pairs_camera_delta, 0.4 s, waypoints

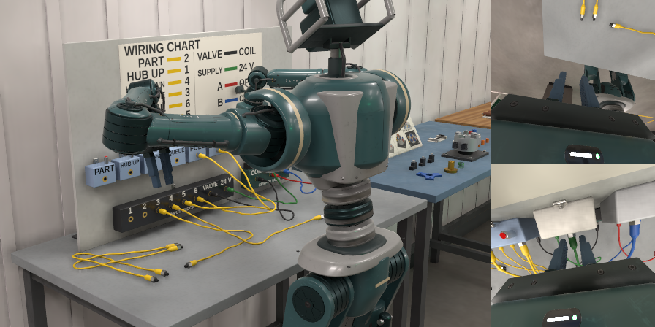R 1 -90 2207, -19 88 43, 66 -20 72, 24. L -195 41 1568, 20 98 8, 68 -20 71, 27. Base. Camera 723, -1 -97 -26

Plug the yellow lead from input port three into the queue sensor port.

R: position x=+47 y=-26 z=-51 rotation rx=-5.0 ry=+1.4 rz=-5.0 grip=+4 | L: position x=+16 y=+37 z=+56 rotation rx=+3.4 ry=-26.2 rz=+0.6 | base forward=+0 left=+0 turn_left=+0.0
